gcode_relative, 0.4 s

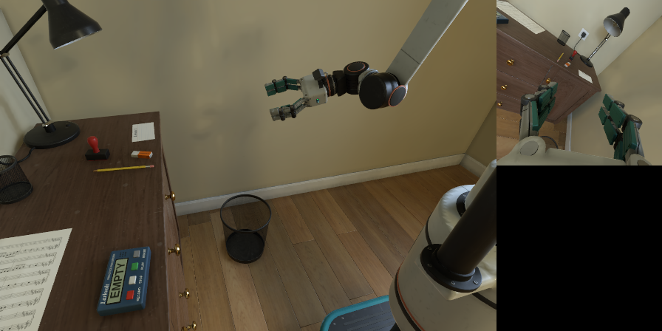R 567 320 958, 27 91 -31, 90 -12 41, 88. Camera -189 615 1317, 77 -22 -60, -27 -96 2

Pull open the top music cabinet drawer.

G91 G1 X-38.2 Y88.5 Z-59.7 A-5.2 B-0.3 C15.3 S79.1
